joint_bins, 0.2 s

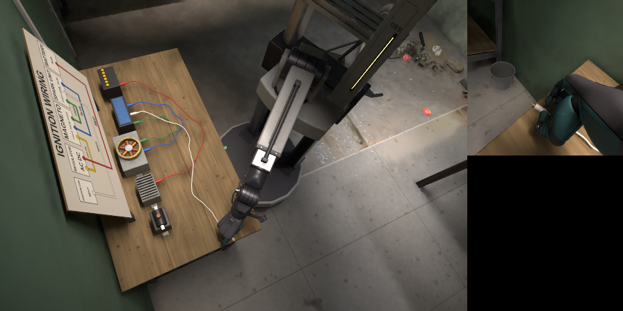R joints -19 71 41 -4 -37 28, 609 200 839, -6 21 -98, 100 -4 -7, 2, tips 17 33 104, 18 63 105, 7 36 87, -8 31 78, -18 33 70. Torso joints 698. Base. Camera 847 199 2019, -39 -18 -91, -66 74 14

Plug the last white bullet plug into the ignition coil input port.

126 125 131 117 130 147 4 128 128 128 128 128 128 128 128 128 128 128 128 128 128 128 128 128 128 128
